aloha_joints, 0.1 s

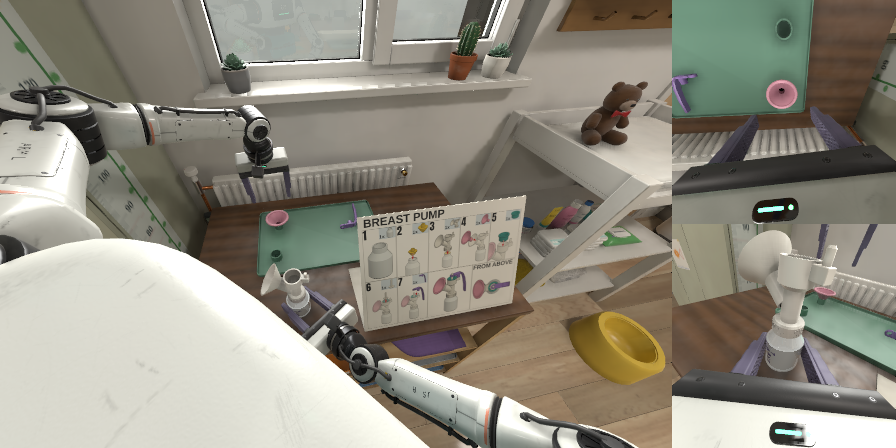R joints 50 -8 -118 68 -68 -15 -50, 304 316 32, 13 93 -36, 99 -14 0, 59. L joints 97 75 -113 83 80 -67 -114, 471 575 153, 14 20 -97, -82 57 0, 97. Torso joints 370. Base. Head 38 46. Camera 133 50 631, 55 43 -72, 62 -79 0
[1.686, 1.311, -1.979, 1.441, 1.404, -1.175, -1.987, 0.76, 0.873, -0.145, -2.053, 1.180, -1.187, -0.254, -0.878, 0.46, 0.370, 0.000, 0.000, 0.000, 0.664, 0.801]

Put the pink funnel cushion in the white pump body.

[1.580, 1.273, -1.998, 1.401, 1.383, -1.046, -1.945, 0.76, 0.873, -0.146, -2.054, 1.177, -1.186, -0.253, -0.880, 0.38, 0.370, 0.000, 0.000, 0.000, 0.664, 0.801]
